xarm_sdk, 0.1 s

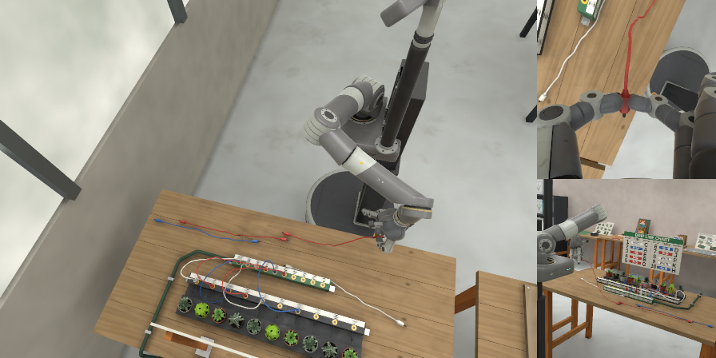R -93 508 258, 27 7 -96, 33 -94 3, 5, tips 0 -17 158, 30 107 171, 0 12 160, -30 103 172. Base. Camera 54 1044 1547, 22 -46 -86, -95 -29 -9
arm.set_servo_cartesian([-93.4, 507.6, 257.8, 178.3, -15.9, 19.9])
arm.set_gripper_position(30)
arm.move_thumb(0.0, -16.8, 158.0)
arm.move_index(30.3, 106.7, 171.0)
arm.move_middle(0.0, 12.0, 160.3)
arm.move_ring(-30.3, 102.7, 172.1)
base.move(0.0, 0.0, 0.0)

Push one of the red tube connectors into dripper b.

arm.set_servo_cartesian([-59.2, 497.5, 303.8, 178.4, -19.5, 23.9])
arm.set_gripper_position(0)
arm.move_thumb(0.0, -2.8, 149.0)
arm.move_index(30.3, 111.1, 167.8)
arm.move_middle(0.0, -10.0, 146.3)
arm.move_ring(-30.3, 99.7, 174.1)
base.move(0.1, 0.0, 0.0)
